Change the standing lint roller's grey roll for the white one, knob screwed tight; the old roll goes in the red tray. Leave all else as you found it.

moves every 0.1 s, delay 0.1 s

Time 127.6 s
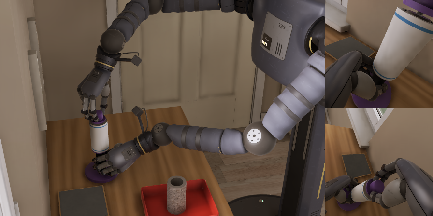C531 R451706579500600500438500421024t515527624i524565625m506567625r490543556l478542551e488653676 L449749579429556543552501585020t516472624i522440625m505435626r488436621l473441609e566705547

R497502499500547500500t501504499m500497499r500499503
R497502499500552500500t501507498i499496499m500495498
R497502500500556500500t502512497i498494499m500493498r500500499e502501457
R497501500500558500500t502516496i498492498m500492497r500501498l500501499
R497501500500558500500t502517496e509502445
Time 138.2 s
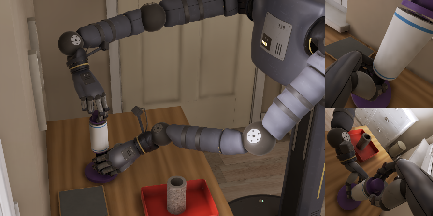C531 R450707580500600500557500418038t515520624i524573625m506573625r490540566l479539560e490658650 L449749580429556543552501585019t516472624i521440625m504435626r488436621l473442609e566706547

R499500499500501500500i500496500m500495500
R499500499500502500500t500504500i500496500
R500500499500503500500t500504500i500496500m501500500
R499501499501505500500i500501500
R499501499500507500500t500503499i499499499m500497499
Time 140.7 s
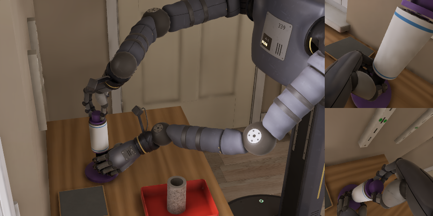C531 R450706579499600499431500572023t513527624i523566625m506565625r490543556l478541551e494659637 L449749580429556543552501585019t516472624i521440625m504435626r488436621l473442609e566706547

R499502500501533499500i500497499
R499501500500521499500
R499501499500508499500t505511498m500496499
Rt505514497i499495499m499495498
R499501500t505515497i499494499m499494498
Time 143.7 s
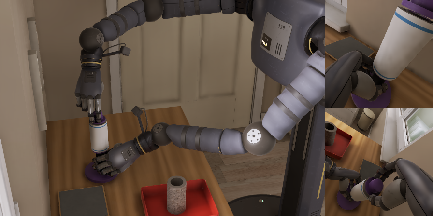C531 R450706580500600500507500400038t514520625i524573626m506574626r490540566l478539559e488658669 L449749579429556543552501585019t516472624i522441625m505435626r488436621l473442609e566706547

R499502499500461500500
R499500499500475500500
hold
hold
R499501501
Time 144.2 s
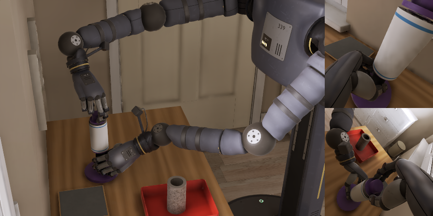C531 R450706579500600500556499417038t514520625i524573626m506574626r490540566l478540559e490657650 L449749579429556543552501585019t516472624i522441625m505435626r488436621l473442609e566706547

hold
hold
Rt501505500i500495500m501495500
R499501499t501506500i500494500m501494500
R499502499500501500500i500494500m500494500
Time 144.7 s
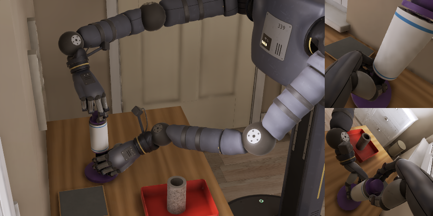C531 R450706579500600500556500417036t515521625i524572626m506573626r490540566l478540559e490657650 L449749579429556543552501585019t516472624i522441625m505435626r488436621l473442609e566706547

R499502499500503500500t500501499i500498499m500498499
R499501500500505500500t500508498i499495499m500496498r500500499l501500499
R499501500500507500500t501516496i499492498m500493497r500500497l501500497
R499501500500512500500t501515496
R499501500500518500500t502519494i498489497m499490496r500500497
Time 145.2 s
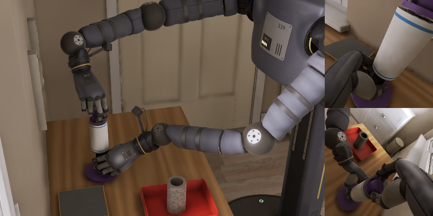C531 R450707579500600500551500414025t515528624i524568625m506568625r490540565l479540558e489658654 L449749579429556543552501585019t516472624i522441625m505435626r488436621l473442609e566706547

R499501500500529500500t503520493i498488496r500500497l500500498
R499500500500539500500i498487497m500490497l501500498e498497542
R499500500500543500500t503519494i498488497r500500497l500501498
R499500499500542500500r500501497l500501498
R500501499500540500500l500500498
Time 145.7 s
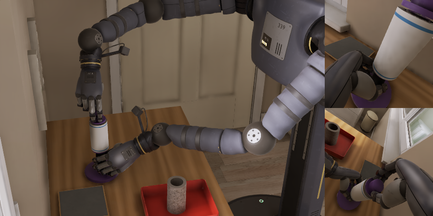C531 R450707580500600501488500401023t514529623i524567625m506566625r490540560l479540554e488657674 L449749580429556543552501585019t516472624i522441625m505435626r488436621l473442609e566705547

R500501499500539500500t503514496i498491497m499494498r500501497l500501498
R500501499500540499500t503513497i498492498l500501498
R500500498500542499500t504513497r500501498
R500501498500546500500t504514496i499491498r500501499l500501499
R500501498500550500500
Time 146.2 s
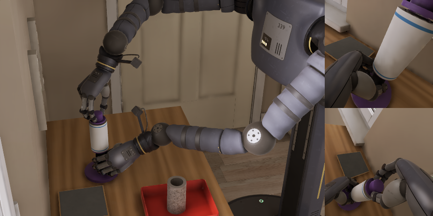C531 R450707579500600500430500429023t514528624i524567625m506566625r490541557l478541552e488654675 L449749580429556543552501585019t516472624i522441625m505435626r488436621l473442609e566705547

R500501498500553500500t504513497m501495499r499502499 Lt501467486i498515494r501503500l497500500
R499501498501555499500
R499501497501556499500e506502448
R499501497501556500500t504513497i498493498m500496498
R499501497501555500500t505512497i498494498
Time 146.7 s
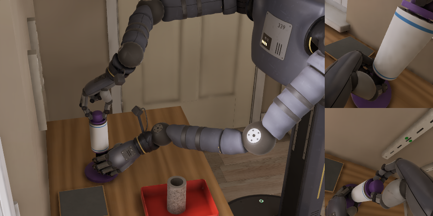C531 R450707579500600499401500517023t514527624i524566625m506565625r490543556l478542551e489656655 L449749580429556543552501585019t516472624i522441625m505435626r489436622l473442608e566706547

R499501498501554499500t505510498i499495499m500497499
R499501498501547499500e521498449
R499502499501539499500t505512497i499494498
R499502499500535499500i499494498e523491457
R500502499500524499500t505511497
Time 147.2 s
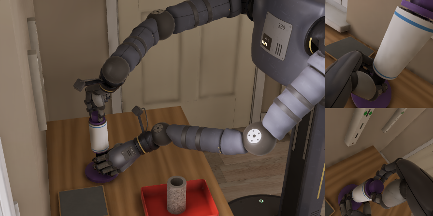C531 R450707579499600500451499587024t514527624i524566625m506566625r490543556l478542551e498656628 L449749579429556543552501585019t516472624i522440625m505435626r489436622l473442608e566706547

R499501499t505512497i499493499
R499501500500502499500t505514496i499492498m500495498
Rt505515496 L500507497
Rt505514496
R499501499t504512497i499493498m500496499 Lt501466486r500504499l498500500
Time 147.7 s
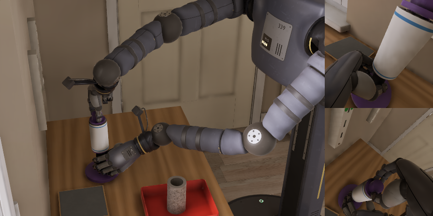C531 R450707579499600500470499595023t514528624i524566625m506566625r490543556l478542551e502654621 L449749579429556543552501585019t516472624i522440625m505435626r489436622l473442608e566706546

R499501499500499499500t502505499i499497499m500498499
R499501500500496499500t500499500i500501500m500501500
R499501500500490499500t500498500i500502500m500502500e490496512
R499501500500483498500t500497500i500503500m500503500
R499501500500473498500t501497500i500504500m500503500e482494532
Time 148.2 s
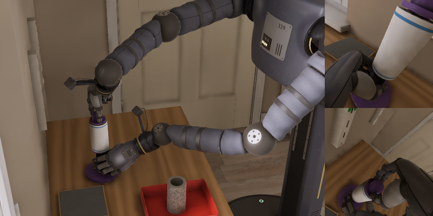C531 R450707579498600500464499593027t514525624i524568625m506568625r490543556l478542551e500654624 L449749579429556543552501585019t516472624i522441625m505435625r488436621l473442608e566706546

R500502500500463498500t501495500i500504500m500505500r500498504l501498502
R500502500500454499500t501497500i500503500m500504500r500499504l500499503
R501501500500448499500t500498500r500498507l501498505
R501501500500444499500l500499503
R500501500500443500500r500500504
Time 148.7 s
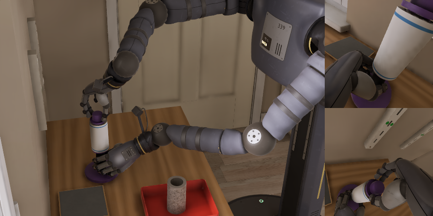C531 R450707579500600500411500546037t515521624i524573625m506573625r490541560l478541554e490652646 L449749579429556543552501585019t516472624i522441625m505435625r488436622l473442608e566706547

R500500500500444500500r500500502l500500502e494497553
R500500500500444499500r500500502
R499500500499448499500e500499539
R499501500499453499500r500500502l501500502
R498500499499457500500
